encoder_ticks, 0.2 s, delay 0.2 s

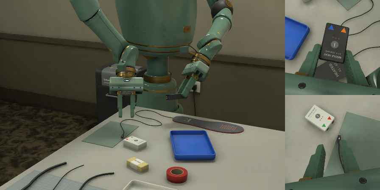R joints 7 81 -76 117 14 -76 -22, 204 -493 75, 36 -46 -81, -75 -65 4, 28. L joints 48 -18 -94 53 87 -44 120, 291 -281 105, -14 -66 -74, -76 55 -35, 41. Torso joints 438. Camera 958 -1458 541, -55 77 -31, 81 58 0
2123,2964,1180,3383,2202,1187,1799,28,2598,1843,982,2646,3038,1552,3411,41,438

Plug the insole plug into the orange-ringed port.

2131,2954,1206,3346,2296,1196,1862,28,2598,1844,982,2647,3039,1552,3411,31,438
